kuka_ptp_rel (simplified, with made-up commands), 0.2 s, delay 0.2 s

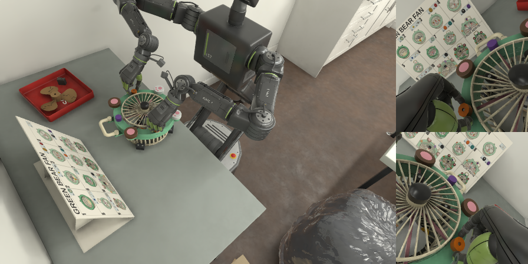R joints 110 51 -111 129 60 -73 85, 440 -174 131, -2 -1 -100, 100 -3 -2, 14, tips 11 25 124, 16 65 125, 6 44 70, -10 40 62, -21 39 56. L joints 88 31 -85 111 55 -81 72, 496 48 133, -1 -1 -100, -99 15 0, 12, tips 15 -29 124, 15 -69 126, 7 -43 68, -10 -40 61, -21 -40 55. Torso joints 359. Base. Camera 921 536 962, -50 -35 -79, -68 72 12

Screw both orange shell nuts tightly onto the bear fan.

R: PTP_REL {A1 0.00, A2 0.66, A3 0.10, A4 -0.24, A5 1.34, A6 1.55, A7 -3.54}
R: GRIP(0.0)
R: SET_thumb({thumb_x -0.3, thumb_y 12.9, thumb_z -2.0})
R: SET_index({index_x 0.7, index_y -9.5, index_z -2.9})
R: SET_middle({middle_x 0.0, middle_y -0.1, middle_z -1.4})
R: SET_ring({ring_x 0.1, ring_y -0.1, ring_z -1.4})
R: SET_little({little_x 0.8, little_y -0.1, little_z -1.3})
L: PTP_REL {A1 0.06, A2 -0.82, A3 -0.02, A4 -0.53, A5 0.09, A6 -1.69, A7 2.24}
L: GRIP(0.0)
L: SET_thumb({thumb_x 1.3, thumb_y -7.2, thumb_z -2.7})
L: SET_index({index_x 2.1, index_y 11.1, index_z -2.9})
L: SET_middle({middle_x 0.1, middle_y -0.7, middle_z -1.6})
L: SET_ring({ring_x 0.0, ring_y 0.1, ring_z -2.4})
L: SET_little({little_x -0.2, little_y 0.1, little_z -1.4})
